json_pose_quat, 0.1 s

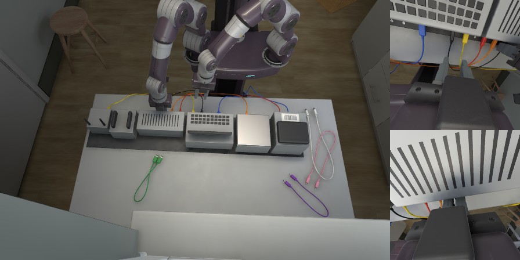R 331 -338 45, -1 0 -100, -2 -100 0, 10. L 287 -164 117, 8 -13 -99, -1 -99 13, 30. Base. Camera 914 -141 1139, -41 -4 -91, -4 100 -2
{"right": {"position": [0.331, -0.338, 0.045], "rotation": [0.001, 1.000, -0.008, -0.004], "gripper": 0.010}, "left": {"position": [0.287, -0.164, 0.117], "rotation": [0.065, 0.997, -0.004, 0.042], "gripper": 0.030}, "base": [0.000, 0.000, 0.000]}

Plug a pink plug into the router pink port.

{"right": {"position": [0.332, -0.338, 0.045], "rotation": [0.000, 1.000, -0.007, 0.004], "gripper": 0.000}}
